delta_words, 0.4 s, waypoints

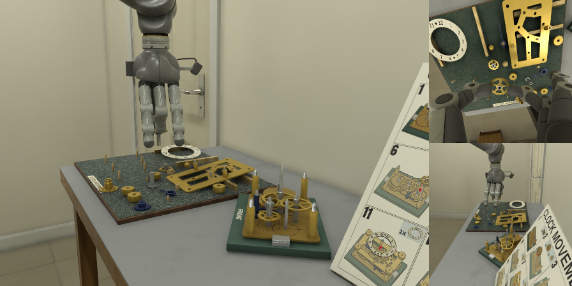R -127 154 800, 0 100 0, 27 0 -96, 27, tips 0 -27 158, 30 105 172, 0 22 160, -30 103 172. Base. Camera 267, 0 22 97, 100 -1 0

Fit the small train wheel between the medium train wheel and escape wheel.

R right 87 up 22 near 114 ccw 1 close 15t500503499i500500500m500496499r500500500 B500500500
